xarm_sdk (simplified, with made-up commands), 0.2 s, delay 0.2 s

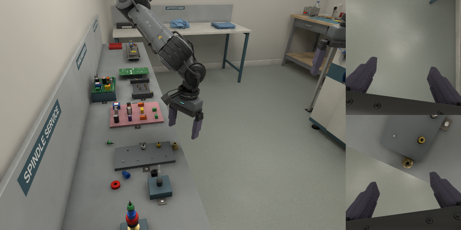R 305 -416 983, 2 -10 -99, -91 -42 3, 94. L 494 -31 1205, 0 -2 -100, -57 -82 2, 94. Base. Camera 873 -699 1436, -78 33 -53, 39 92 1
right.set_servo_cartesian([304.7, -415.5, 983.1, 178.3, -5.7, -65.0])
right.set_gripper_position(850)
left.set_servo_cartesian([493.6, -31.0, 1205.1, 179.1, -0.9, -34.9])
left.set_gripper_position(850)
base.move(0.0, 0.0, 0.0)

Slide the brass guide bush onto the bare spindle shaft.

right.set_servo_cartesian([298.8, -418.9, 971.5, 180.1, -11.7, -85.7])
right.set_gripper_position(301)
left.set_servo_cartesian([493.6, -30.8, 1205.1, 179.1, -0.9, -34.9])
